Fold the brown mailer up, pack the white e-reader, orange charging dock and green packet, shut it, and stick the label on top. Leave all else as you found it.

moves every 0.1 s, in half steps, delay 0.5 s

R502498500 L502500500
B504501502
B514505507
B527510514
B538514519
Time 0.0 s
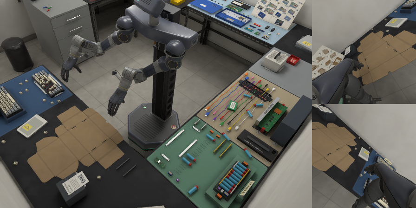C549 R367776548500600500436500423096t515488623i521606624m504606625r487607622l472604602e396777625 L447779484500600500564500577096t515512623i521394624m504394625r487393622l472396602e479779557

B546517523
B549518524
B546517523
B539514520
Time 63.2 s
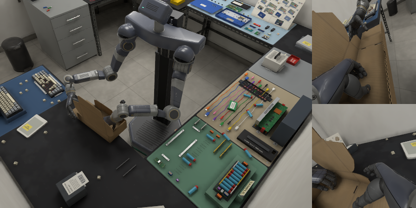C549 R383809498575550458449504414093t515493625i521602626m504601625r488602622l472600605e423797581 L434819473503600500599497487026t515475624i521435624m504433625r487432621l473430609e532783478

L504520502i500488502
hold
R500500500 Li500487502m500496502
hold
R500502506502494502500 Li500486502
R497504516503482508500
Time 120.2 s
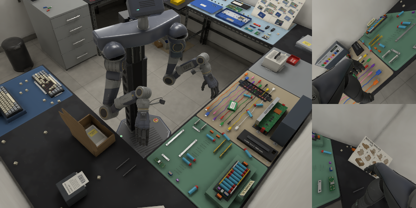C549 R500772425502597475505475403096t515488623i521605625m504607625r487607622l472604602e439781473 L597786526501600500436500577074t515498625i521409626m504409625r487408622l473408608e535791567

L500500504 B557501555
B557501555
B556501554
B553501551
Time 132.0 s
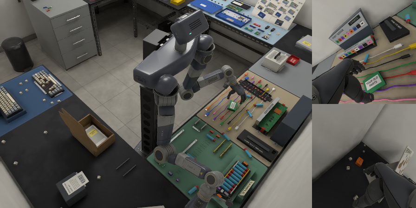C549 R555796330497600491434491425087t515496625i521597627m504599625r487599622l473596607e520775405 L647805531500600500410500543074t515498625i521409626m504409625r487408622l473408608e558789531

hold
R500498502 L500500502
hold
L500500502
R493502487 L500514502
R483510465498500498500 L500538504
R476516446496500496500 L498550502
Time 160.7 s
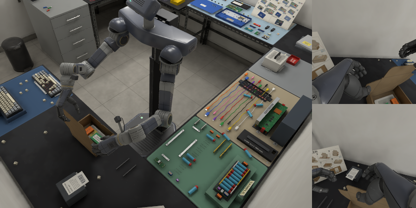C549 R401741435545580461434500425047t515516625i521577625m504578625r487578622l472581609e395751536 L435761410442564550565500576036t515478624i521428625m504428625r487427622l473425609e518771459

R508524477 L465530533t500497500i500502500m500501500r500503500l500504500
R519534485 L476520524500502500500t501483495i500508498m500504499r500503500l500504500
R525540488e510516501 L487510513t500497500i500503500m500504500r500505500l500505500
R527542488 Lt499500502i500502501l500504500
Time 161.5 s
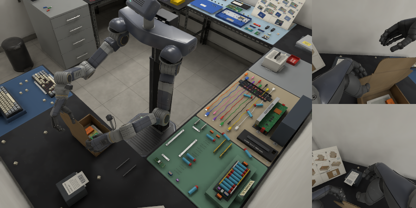C549 R399748421545580461434500424047t515516625i521577625m504578625r487578622l472581609e399747530 L421773421442564551566500575011t516463622i521438624m504435624r487437622l473435610e515777467

Lt500495499i500504499m500502499r500503500l500503500
Lt499504502i500500501m500502501
Lt500496499i500503499m500502499
Lt502483494i500509497m500505498
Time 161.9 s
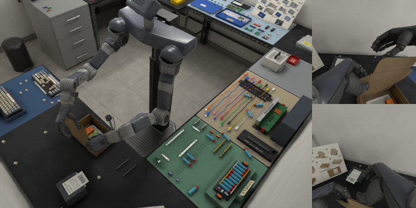C549 R403754419545580461434500425047t515516625i521577625m504578625r487578622l472581609e401750530 L421773421442564551566500575015t515467624i521438625m504437625r487439622l473437609e515777467

Lt500498500i500501500m500501500
Lt501492497i500505499m500503500r500504500l500504500
Lt502484493i499510496m500505498
Lt504472484i499517492m501509496
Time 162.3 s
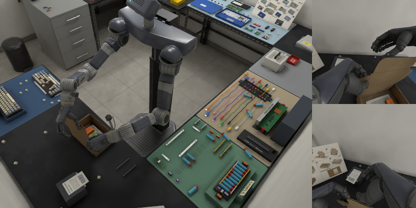C549 R403754420545580461434500425047t515516625i521577625m504578625r487578622l472581609e401750530 L421773421442564551566500575008t515464624i521441625m504440625r487442622l473440609e515777467

R504498504 L500500504t504470482i499518491m501509495r501507497
R513496517 L500504502t505470482i499518491r501508497l500501500
R524496530 L502508504m500509496
R529498534 L502508504r501506497
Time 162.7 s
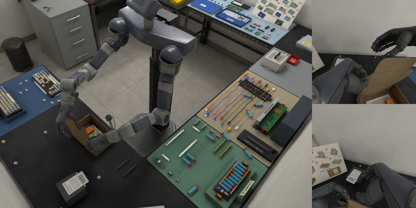C549 R403754420545580461434500425047t515516625i521577625m504578625r487578622l472581609e401750530 L421773421442564551566500575000t516458622i521444624m504443625r487444622l473443610e515777467

R529504534 Lt503469482i495517492r501506497
R526512532t501496500 Li494516493
R524522530t501494500
R522530526t500492500
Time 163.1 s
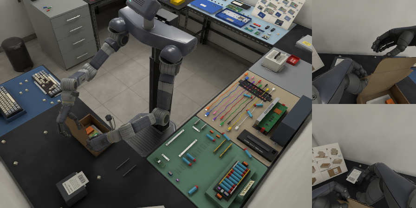C549 R405753422545580460434500425045t515518624i521577625m504578625r487578622l472581609e401752532 L422773421442564551566500575000t517457622i525446624m505445624r487445622l473444610e515777467

R518540521i500499500m500499500r500499500l500498500
R515546513
R511550509t497495501i500497500m500497500r500497500l500497500e506524521
R508546505t498503500m500499500
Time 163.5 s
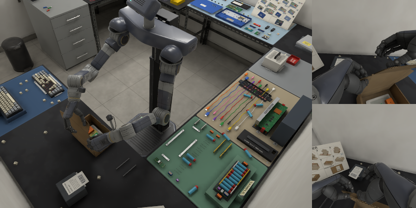C549 R410755428545580460434500425042t516521624i521577625m504578625r487578622l472581609e402758536 L422773422442564551566501575000t516458622i518447624m504446624r487445622l473444610e515777467

R504540500t498512498i500494499m500497499r500495500l500495500
R500534498t500524494i500488498m501493498 Lt503468482i503517492r501505498l500501500
R498528498t500526492i500486497m501492498r500495500l500495500
R496522498t501531488i500483496m500491498
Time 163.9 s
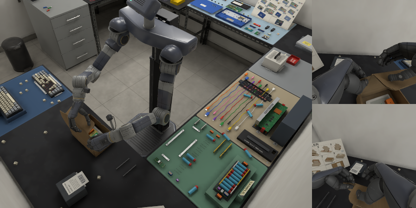C549 R413763433545580460434500425041t518520624i521576625m504577625r487577622l472579609e403764540 L422773422442564551566501575000t516458622i517446624m504446624r487445622l473444610e515777467

R496522498t501525488i499483495m500493498
R496522498t500521490i499481494m500490498r500496500l500496500 Lt502469482i503519491
R496524500t499514494i499482495m500491498r500494500l500494500
Rt498509497i499486496m500493499r500494500l500494500
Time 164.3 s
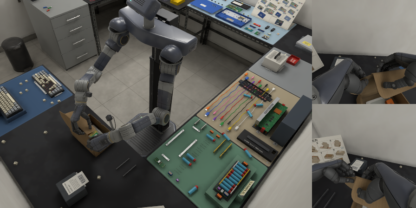C549 R414769432546580460434500424024t518532622i521570624m504572624r487573622l472574609e405766542 L421773421442564551566501575000t516457622i516446624m504445624r488446621l473445610e515777467

Rt499505499i499493499m500497500r500497500l500497500 Lt501469482i499517491
R500514504t500502499i500498499m500499500r500502500l500502500
R502510504t500501499i500501500m500501500r500503500l500504500
R502506504t499500499i500501499m500502499r500505500l500505500 L498506502t500469482i497516492
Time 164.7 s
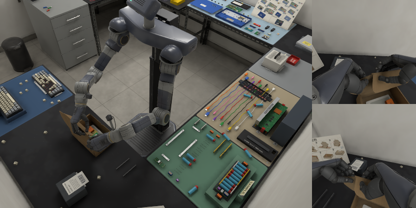C549 R413770431545579459434499425003t519546618i521564623m504564622r487568622l472570609e405767543 L421773421442564551566501575000t517457622i520446624m504445624r488446622l473445610e515777467

R504502504t499501499i500499499m500500499r500502500l500502500
R504498504t499499500i500499499m500500499r500503500l500502500
R502492504t498496501i500501500m500502500r500504500l500504500 Li502519491
R500480502t496479505i500509501m500509501r500509500l500509500
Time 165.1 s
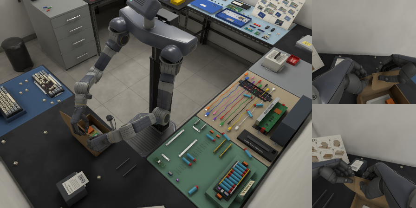C549 R413770432545580460434499425005t520544619i521565624m504565623r487566622l472568609e405767543 L422773421442564551566501575000t517457622i523446624m504445624r488446622l473445610e515777467

R498468500t494478505i500507501m500506501r500504500l500504500
R496460498t494468504i500513501m500511501r500508500l500508500 Li499517492
R496460498t495473501i500506501m500505501
R498474498t499490501i500502501
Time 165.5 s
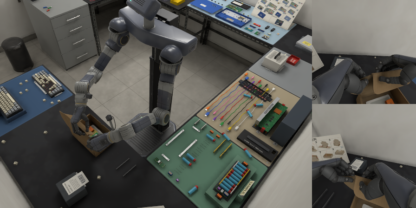C549 R414770432545580460434500425010t521544618i521569624m504569623r487570622l472571609e405767542 L421773421442564551566501575000t516457622i517446624m504445624r488446622l473445610e515777467

Rt501503500i500498500
Ri500499500 Lt499470483i499518491
hold
Li498517492
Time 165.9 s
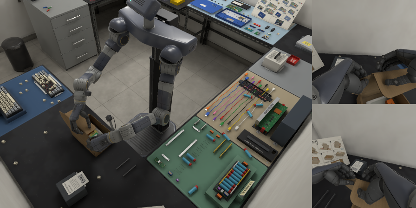C549 R413763432545580461434500425049t515515624i521580625m504579625r487578622l472580610e403763539 L421773421442564551566501575000t517457622i521445624m504445624r488446622l473445610e515777467

Lt499469482i493512494l500501499
hold
R498498504t500498500i500503500m500503500r500502499l500502500 Lt498476487i493511495m500505497r500504498
R490494505 L500506502t500493497i502505498m500503499r500501499l500500501
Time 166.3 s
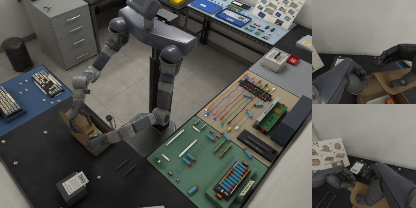C549 R413761431545580461434500425052t515513624i521580626m504580625r487581622l472583610e403762539 L421773421442564551566500575000t517458622i527446624m504445624r488446622l473445610e515777467

R482490505t500496500i500504500m500504500r500504500l500503500 L500504502t501503501i506502500m501500500r500499500l500498501
R477486506i500503500m500503500l500503500 L500502504t501504501i504500500m500498500r500497500l500496501
R475486508t500496500i500503500m500503500r500504500l500503500 Lt500501500i501501499m500500499r500499500l500498500
R471488514502504498500t500496500i500504500m500504500r500504500l500503499e483490507 L500496506t500501500i502499499m500499500r500498500l500498500
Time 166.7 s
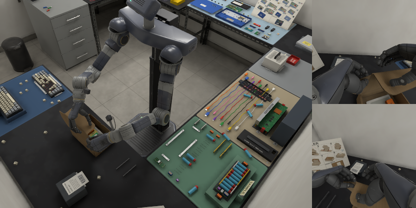C549 R413761432545580461434500425052t515513624i521580626m504580625r487581622l472583610e403762539 L421773421442564551566500575000t516457622i523444624m504445624r488446622l473446609e515777467

R462492521504510494500l500502499 L500494504t499505500i500495500m500495500r500493500l500492500
R449500532509518489500t500496500i500504500m500504500r500504500l500503499 L502490502t498511501i498490501m500492501r500491500l500491499
R439506541513524485500m500503500 L504490500t498508501i495493501m500494501r500494500l500494499
R434508545515526483500t500495500i500504499m500504500r500504500l499507498 L504486498t499508501i496493501m500493501r500494500l500493500
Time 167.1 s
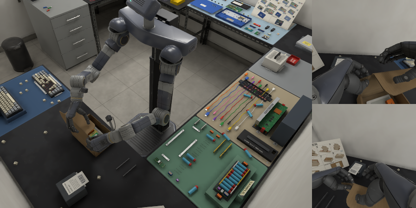C549 R408758432545580461434500425061t515509624i521585626m504585625r487585622l472588610e401761539 L421774421442564551566500575002t517461623i529445624m504444624r487443622l473443610e515777467

R432508547515528483500m500503500 L504484498t499505501i496496501m500495501l500494500e505492488
R432508549515528485500t500495500i500505500m500505500r500504500l500504498 L506484496t500506501i497494501m500494501r500494500l500493500
R434510549515528485500t500498500i500503500m500503500 L506484496i497496500r500497500l500497500
R436510549513528483500t500496500i500504500m500505500r500505500l500505498e483490517 L506482498t500505500i498495500m500495500r500495500l500495500
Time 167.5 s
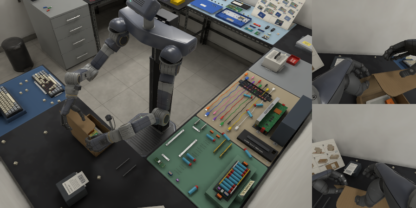C549 R397758439547579460426510434069t515505624i521589626m504589625r487590622l472590609e398760542 L421772421442564551566500575018t516469624i527437625m504437624r487436622l473435609e515777467

R442508548513526485500m500503500 L506482498t500502500i499498500m500498500r500498500l500498500
R463504531509516491500 L506484498t500506500i500495500m500495500r500495500l500495500
L506484498t500503500i500497500m500497500r500497500l500498500
L508482497t500506500i500494500m500494500r500494500l500494500
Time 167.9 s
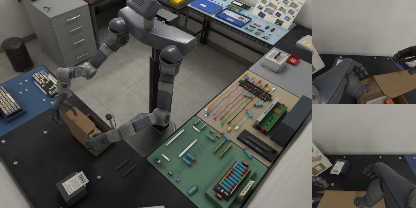C549 R382760449548578459416527453079t515500624i521594625m504594625r487594622l473593608e395759546 L422769420442564551566500575030t515476625i522431626m504431626r487430622l473428609e515775464

L508482497t500502500i500498500m500498500r500498500l500498500
L506484496t500506500i500494500m500494500r500494500l500494500
L504484496500498500500t500503500i500498500m500498500r500498500l500498500
L502488498502494496500t500507500i500494500m500494500r500494500l500495500
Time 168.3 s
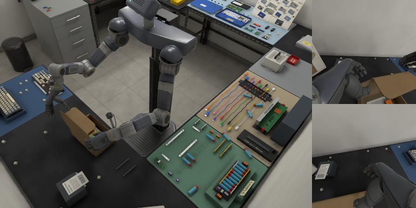C549 R374761455549576457413536466085t515497624i521597625m504597625r487598622l472598606e393758548 L423766419442564551566500575040t515481625i521426626m504426626r487425622l473423609e515774463

L498492500505490490500t500503500i500497500m500497500r500498500l500498500
L492496501507486485500t500506500i500494500m500494500r500494500l500497500
L490498501507482483500t500503500i500497500m500497500r500497500l500497500
L488498503510480481500t500506500i500494500m500494500r500494500l500493499
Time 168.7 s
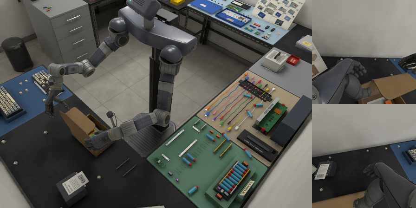C549 R374761455549576458413536466085t515497624i521597625m504597625r487598622l472598606e393758548 L425762418442564551565500576050t515485625i521421626m504421626r487420622l473418609e515773461

L488498503510480481500t500504500i500497500m500496500l500496499
L490500501510480481500t500506500i500494500m500494500r500494500l500495498
L490500501510482481500l500497499
L490498499507482483500t500506500i500494500m500495500r500495500l500495498
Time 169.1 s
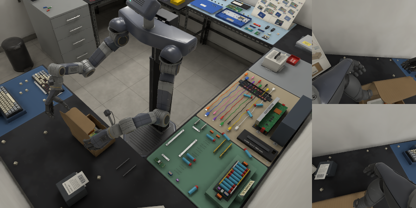C549 R374761455549576458413536466085t515497624i521597625m504597625r487598622l472598606e393758548 L423761417443567548557490582061t515491625i521415626m504415626r487415622l473414609e513770459

L490500501507482483500t500505500i500495500m500495500r500495500l500496499
L490500501509482483500t500505500i500495500m500495500r500495500l500497498
L490498501507484485500
L494498502505490488500
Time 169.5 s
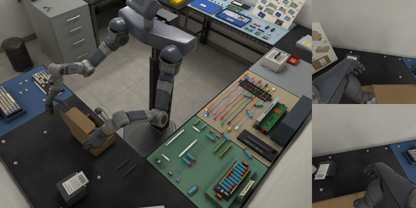C549 R374761455549576458413536466085t515497624i521597625m504597625r487598622l472598606e393758548 L421762417447572545541476588073t515497625i521409626m504409626r487409622l472407608e509766456

L498500502502494494500l500499500
hold
hold
hold
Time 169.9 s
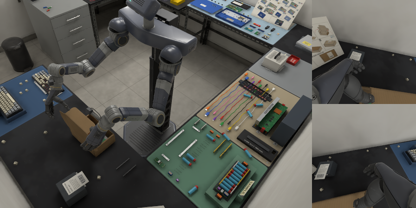C549 R374761455549576458413536466085t515497624i521597625m504597625r487598622l472598606e393758548 L418762417450575543527467590084t515502625i521404626m504404626r487404622l473404606e504761454

hold
R500516502500502502500 L491514509
R498532502500506502500 L483528515500498500500
R500536506500508498500 L487534515500494500500
